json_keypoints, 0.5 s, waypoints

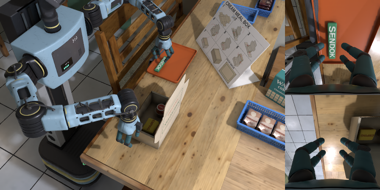R 522 -182 174, 0 0 -100, 0 100 0, 38, tips 19 -27 131, 19 27 131, -19 27 131, -19 -27 131. L 382 413 69, -1 0 -100, 100 0 -1, 40, tips 19 29 131, 19 -28 131, -19 -28 131, -19 28 131. Base. Camera 850 -695 1139, -31 57 -76, 88 48 1
{"right": {"points": [521.8, -181.9, 293.5, 522.2, -211.1, 173.6, 522.2, -153.4, 173.5], "thumb": [18.7, -26.8, 130.9], "index": [18.6, 27.1, 131.3], "middle": [-18.6, 26.9, 131.2], "ring": [-18.6, -26.9, 131.1]}, "left": {"points": [383.2, 412.5, 188.6, 412.4, 412.9, 68.4, 352.0, 412.9, 68.8], "thumb": [18.7, 28.7, 130.6], "index": [18.6, -27.9, 130.6], "middle": [-18.6, -28.5, 130.7], "ring": [-18.6, 27.9, 131.0]}, "base": [0.0, 0.0, 0.000]}

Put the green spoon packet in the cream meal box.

{"right": {"points": [522.7, -183.0, 293.4, 522.1, -211.6, 173.3, 522.9, -153.9, 173.4], "thumb": [18.7, -26.6, 131.0], "index": [18.6, 27.2, 131.7], "middle": [-18.6, 27.0, 131.9], "ring": [-18.6, -27.0, 131.1]}, "left": {"points": [382.5, 409.7, 140.6, 412.1, 410.5, 20.3, 350.8, 409.8, 20.9], "thumb": [18.7, 29.4, 130.6], "index": [18.6, -28.6, 130.6], "middle": [-18.6, -29.2, 130.7], "ring": [-18.6, 28.6, 131.0]}, "base": [-0.1, 0.8, 0.001]}
